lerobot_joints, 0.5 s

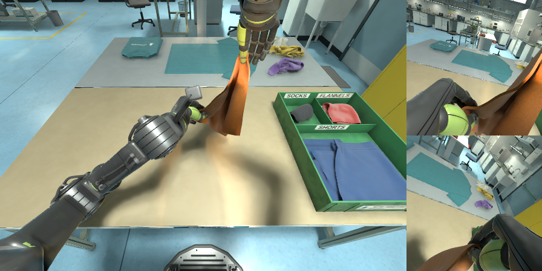R joints 137 24 -115 100 88 -79 92, 522 -102 1232, 11 -1 -99, 93 -35 10, 0, tips 16 48 121, 20 59 126, 4 54 124, -13 50 122, -27 53 109. L joints 41 19 -48 131 6 -91 102, 473 -7 1091, 39 -67 -64, -89 -44 -9, 0, tips 11 -48 121, 19 -56 125, 2 -57 125, -13 -51 122, -28 -54 109. Torso joints 474. Base. Head 0 50. Camera 100 0 1438, 64 0 -77, 0 -100 0
{"right_j1.pos": 136.9, "right_j2.pos": 23.7, "right_j3.pos": -115.4, "right_j4.pos": 99.7, "right_j5.pos": 87.7, "right_j6.pos": -78.5, "right_j7.pos": 92.1, "right_grip.pos": 0, "right_thumb_x.pos": 16.2, "right_thumb_y.pos": 47.9, "right_thumb_z.pos": 121.4, "right_index_x.pos": 19.5, "right_index_y.pos": 58.6, "right_index_z.pos": 126.1, "right_middle_x.pos": 3.7, "right_middle_y.pos": 54.3, "right_middle_z.pos": 124.3, "right_ring_x.pos": -12.8, "right_ring_y.pos": 50.2, "right_ring_z.pos": 121.8, "right_little_x.pos": -27.1, "right_little_y.pos": 52.6, "right_little_z.pos": 109.4, "left_j1.pos": 40.7, "left_j2.pos": 19.0, "left_j3.pos": -48.0, "left_j4.pos": 130.6, "left_j5.pos": 6.0, "left_j6.pos": -90.7, "left_j7.pos": 102.4, "left_grip.pos": 0, "left_thumb_x.pos": 11.1, "left_thumb_y.pos": -48.5, "left_thumb_z.pos": 120.6, "left_index_x.pos": 18.6, "left_index_y.pos": -56.0, "left_index_z.pos": 125.1, "left_middle_x.pos": 2.4, "left_middle_y.pos": -57.0, "left_middle_z.pos": 124.6, "left_ring_x.pos": -12.5, "left_ring_y.pos": -50.8, "left_ring_z.pos": 121.5, "left_little_x.pos": -27.8, "left_little_y.pos": -53.6, "left_little_z.pos": 109.4, "t1.pos": 474.3, "forward.pos": 0.0, "left.pos": 0.0, "turn_left.pos": 0.0, "pan.pos": 0.1, "tilt.pos": 50.0}

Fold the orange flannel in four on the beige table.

{"right_j1.pos": 135.0, "right_j2.pos": 29.4, "right_j3.pos": -116.7, "right_j4.pos": 107.4, "right_j5.pos": 84.7, "right_j6.pos": -72.8, "right_j7.pos": 91.6, "right_grip.pos": 0, "right_thumb_x.pos": 20.1, "right_thumb_y.pos": 74.2, "right_thumb_z.pos": 106.0, "right_index_x.pos": 19.9, "right_index_y.pos": 35.2, "right_index_z.pos": 116.0, "right_middle_x.pos": 4.8, "right_middle_y.pos": 45.8, "right_middle_z.pos": 120.0, "right_ring_x.pos": -12.8, "right_ring_y.pos": 50.2, "right_ring_z.pos": 121.8, "right_little_x.pos": -27.0, "right_little_y.pos": 52.5, "right_little_z.pos": 109.4, "left_j1.pos": 44.2, "left_j2.pos": 24.1, "left_j3.pos": -45.3, "left_j4.pos": 130.6, "left_j5.pos": 18.6, "left_j6.pos": -92.3, "left_j7.pos": 93.4, "left_grip.pos": 0, "left_thumb_x.pos": 19.3, "left_thumb_y.pos": -74.3, "left_thumb_z.pos": 105.7, "left_index_x.pos": 20.1, "left_index_y.pos": -36.9, "left_index_z.pos": 116.0, "left_middle_x.pos": 4.3, "left_middle_y.pos": -47.0, "left_middle_z.pos": 120.5, "left_ring_x.pos": -12.5, "left_ring_y.pos": -50.7, "left_ring_z.pos": 121.5, "left_little_x.pos": -27.7, "left_little_y.pos": -54.0, "left_little_z.pos": 109.4, "t1.pos": 475.6, "forward.pos": 0.0, "left.pos": 0.0, "turn_left.pos": 0.0, "pan.pos": 0.0, "tilt.pos": 50.0}
